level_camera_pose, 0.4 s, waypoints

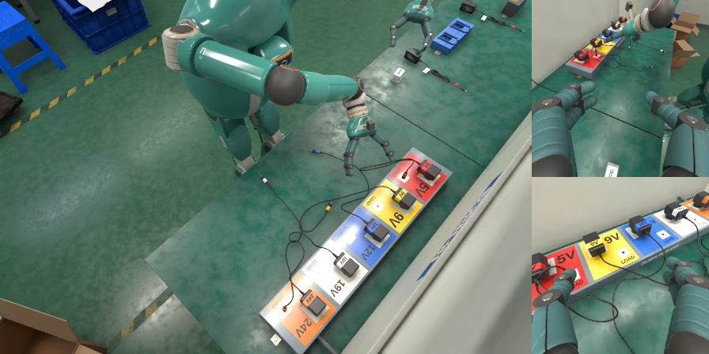R 288 907 566, 26 58 -77, -95 -1 -32, 125, tips 0 -72 146, 12 70 147, -12 70 147. L 437 797 952, -35 50 -80, -92 0 40, 68, tips 0 43 145, 12 -42 146, -12 -42 146. Base. Camera 1841, -3 86 50, 100 3 0
R572727391526558423405499468125t500500500i500500500m500500500 L609699488465550420408500540068t500500500i500500500m500500500 B500500500

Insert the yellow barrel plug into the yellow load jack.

R552723385496588453400500510126t500498500i500504500m500504500
